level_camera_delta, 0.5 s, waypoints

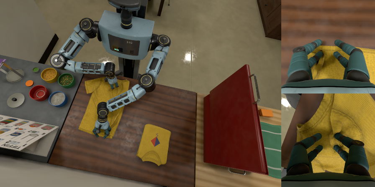R -121 974 468, 1 100 -1, 48 -1 -88, 30, tips 18 -23 131, 19 23 131, -19 23 131, -19 -23 131. L -165 967 88, -10 81 -57, -98 2 19, 30, tips 19 23 131, 19 -23 131, -19 -23 131, -19 23 131. Base. Camera 1783, 9 92 38, 99 -10 0

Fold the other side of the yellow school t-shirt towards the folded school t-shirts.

R481436483502484500499t500499500i500500500m500500500r500500500 L491450506501500511500t500500500i500500500m500500500r500500500
